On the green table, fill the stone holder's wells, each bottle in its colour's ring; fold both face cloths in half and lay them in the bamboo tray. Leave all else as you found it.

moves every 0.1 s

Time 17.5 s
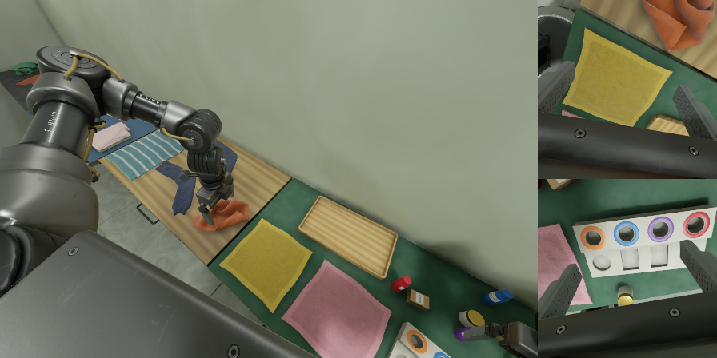C548 R630655253500600500577500436110e657557208 L463644346500600500542500591110e411545352 E525548

hold
hold
hold
hold
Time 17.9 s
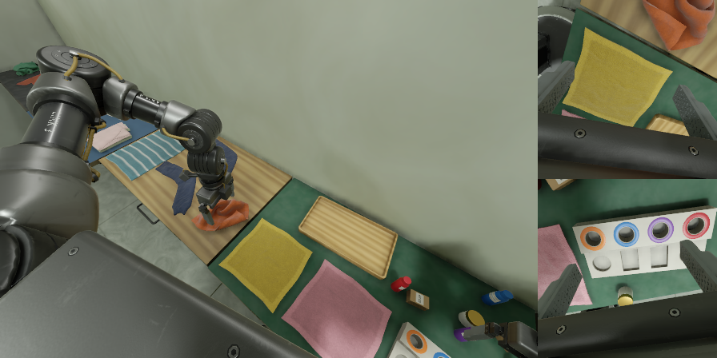C548 R630655254500600500577500436110e657557208 L463644346500600500542500591110e410545352 E525548

R505500499500500500460
R512501497500501500460
R526508494500502500460
R538517491500503500460
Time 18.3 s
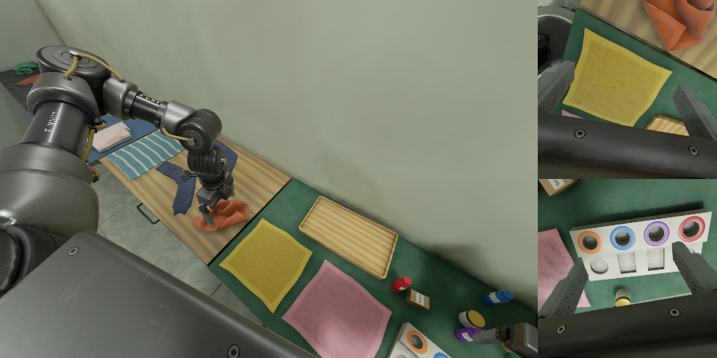C548 R635656253500600500576500436087e657557204 L463644346500600500542500591110e411545352 E525548

R546522489500503500466
R549523489500503500500
R549523489500503500500
R550524489500504500500
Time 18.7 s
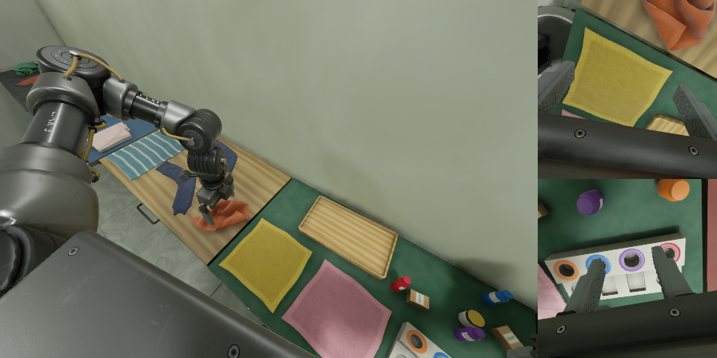C548 R654665249500600500574500432053e656560200 L463644346500600500542500591110e410545352 E525548

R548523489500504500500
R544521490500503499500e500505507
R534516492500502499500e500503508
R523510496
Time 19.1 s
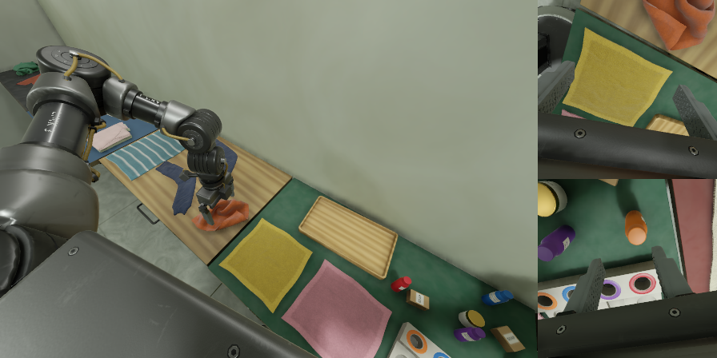C548 R671674244500600500571500429053e656562202 L463644346500600500542500591110e410545352 E525548

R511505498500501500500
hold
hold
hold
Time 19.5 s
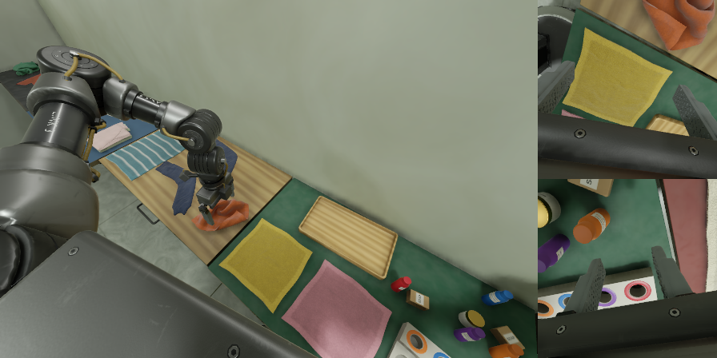C548 R674675244500600500570500429053e657563203 L463644346500600500542500591110e410545352 E525548

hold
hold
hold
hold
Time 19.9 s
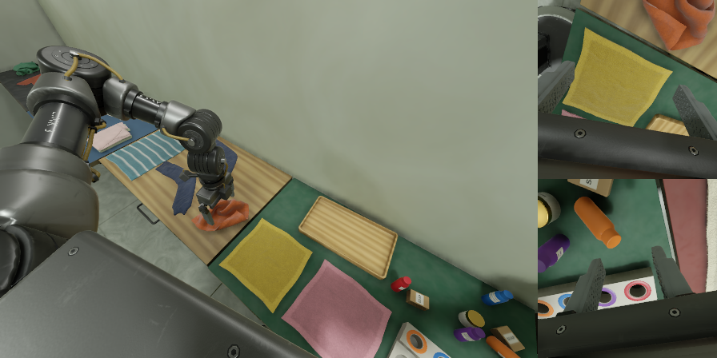C548 R674675244500600500570500429053e657563203 L463644346500600500542500591110e410545352 E525548

hold
hold
R500500501502498499500
R499501501504495498500
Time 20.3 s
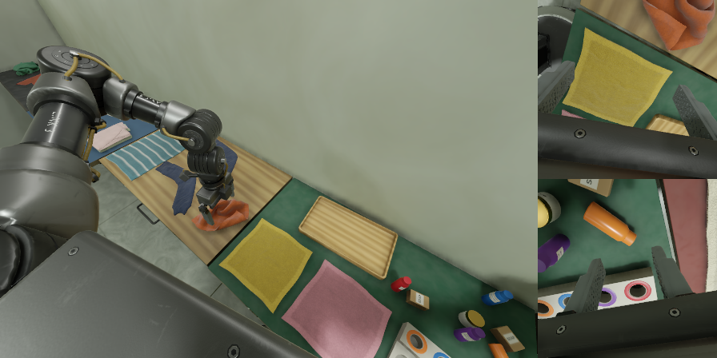C548 R674675244500600500571500429053e657563202 L463644346500600500542500591110e410545352 E525548

R499505502508490496500
R499510503512486495500
R499514503514483494500
R499515504515482493500
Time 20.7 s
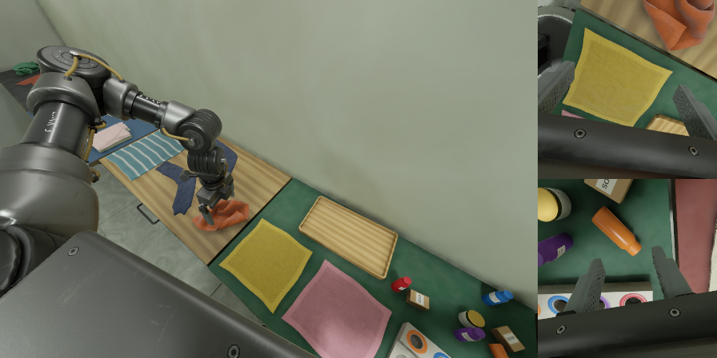C548 R674679245505599514582504443053e656564196 L463644346500600500542500591110e411545352 E525548

R499515505516481493500
R498514505516481493500
R498513505516482493500
R498513504516482493500
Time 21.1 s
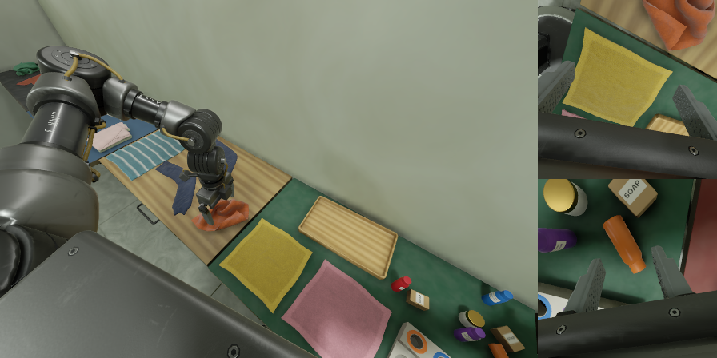C548 R673684247508593536594505466053e654567190 L463644346500600500542500591110e410545352 E525548

R497513504515482493500e496517494
R497513504514483493500
R497510503512486495500
R499506502508491497500
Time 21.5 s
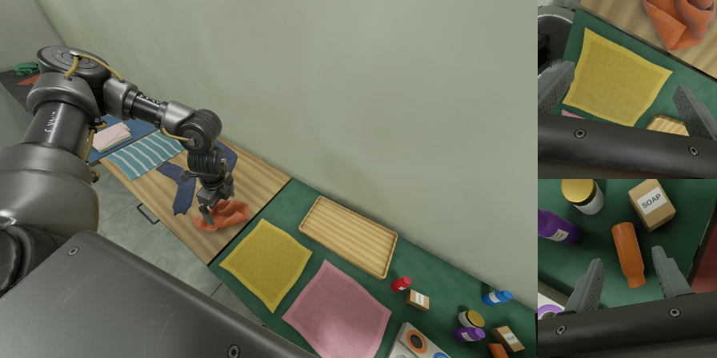C548 R672689249505584554599501489053e653573189 L463644346500600500542500591110e410545352 E525548

R499503501504495498500
hold
hold
hold
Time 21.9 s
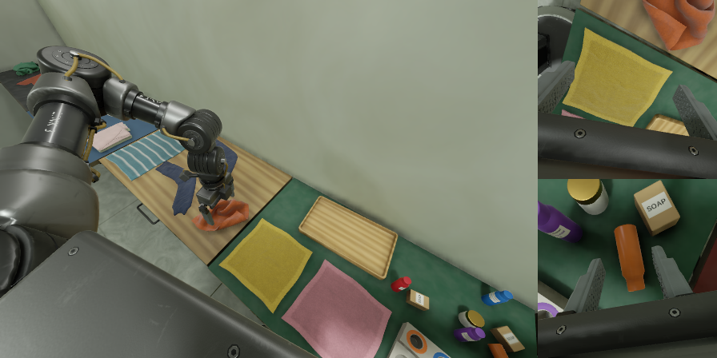C548 R672690249504582557600500493053e653575190 L463644346500600500542500591110e410545352 E525548

R499507500500500500495
R499515500
R499526500
R500531500
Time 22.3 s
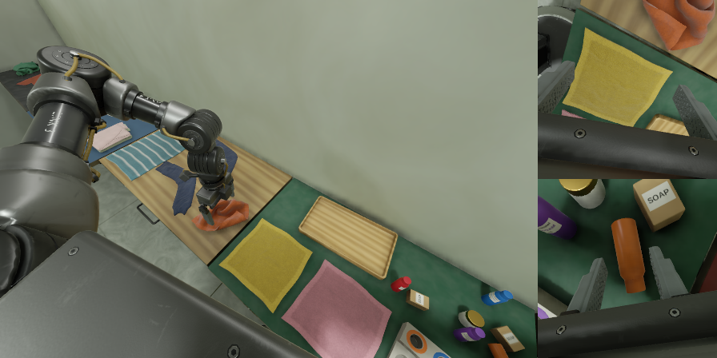C548 R672697249504582557600500493048e652579192 L463644346500600500542500591110e410545352 E525548

R500528500
R500519500
R500508500
hold
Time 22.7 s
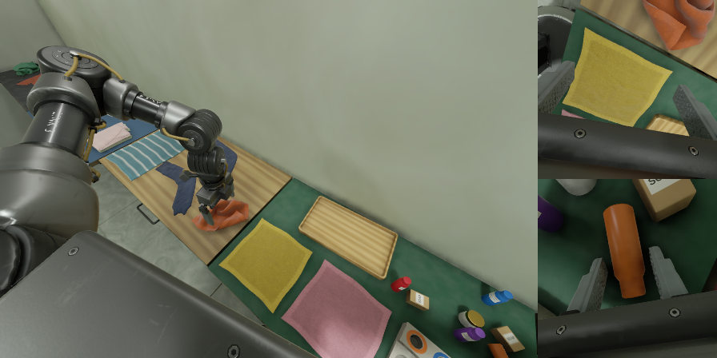C548 R672704249504582557600500493048e650587196 L463644346500600500542500591110e410545352 E525548

hold
R500500500
hold
R500500500500500500480
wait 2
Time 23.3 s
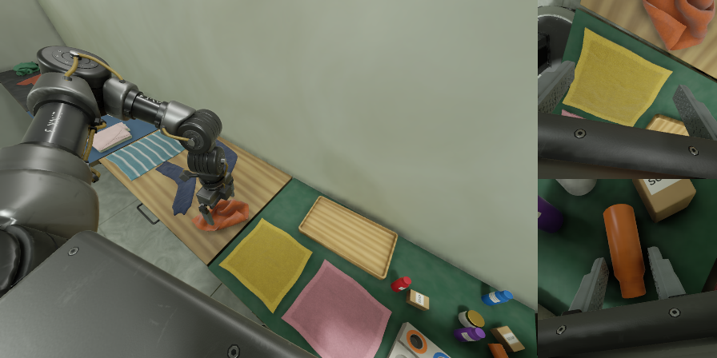C548 R672704249504582557600500493038e650587196 L463644346500600500542500591110e410545352 E525548

hold
hold
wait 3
R500492500
R500482500
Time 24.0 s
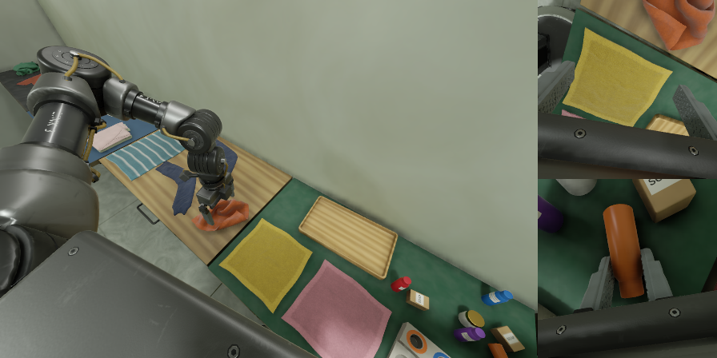C548 R671703249504582557600500493031e650586196 L463644346500600500542500591110e410545352 E525548

R501466500
R500454499
R500444499
R498442500500500501500
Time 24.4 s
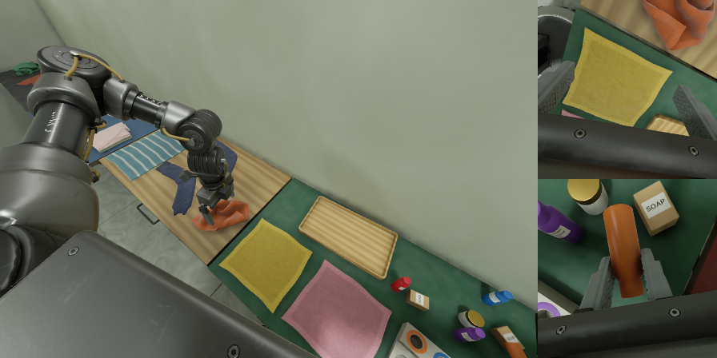C548 R672687249505582557600499493031e653572187 L463644346500600500542500591110e410545352 E525548

R491446503499500502500
R484455506497501502500
R479471507491503505500
R478486506486506507500
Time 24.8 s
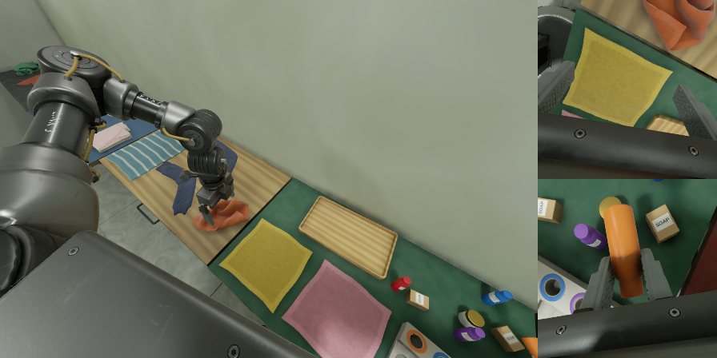C548 R667669250503585553600502491031e651561176 L463644346500600500542500591110e411545352 E525548

R477496505482507508500
R476501505481507509500
R476504505481507509500
R477505504482507508500
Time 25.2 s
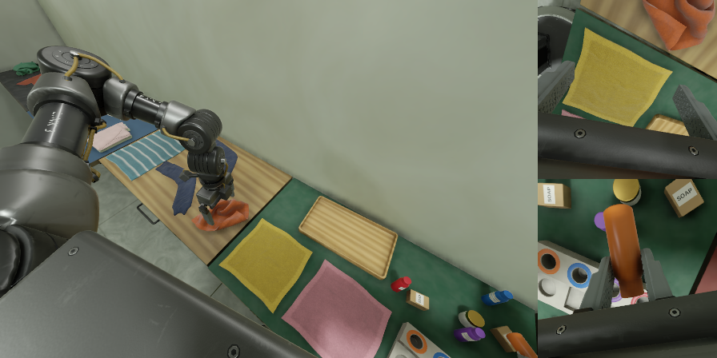C548 R657668252497595531597510480031e653562183 L463644346500600500542500591110e410545352 E525548

R476505505482507508500e509505540
R476504505482507508500e508505545
R476504505481507509500e506506546
R475504504481507509500
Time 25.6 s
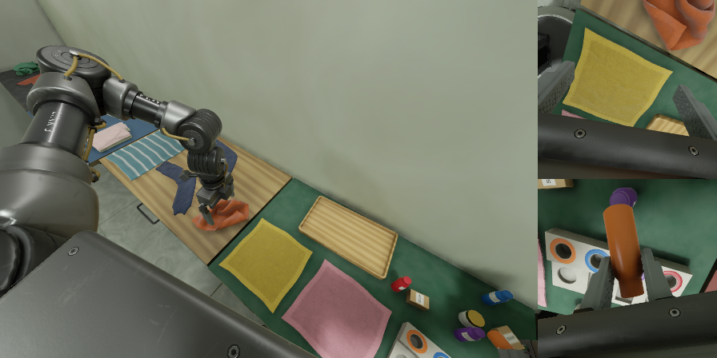C548 R648670254488599508594514468031e656564199 L463644346500600500542500591110e410545352 E525548

R475504505482507509500
R475503505482507508500
R475503505482507508500
R474502505482507508500
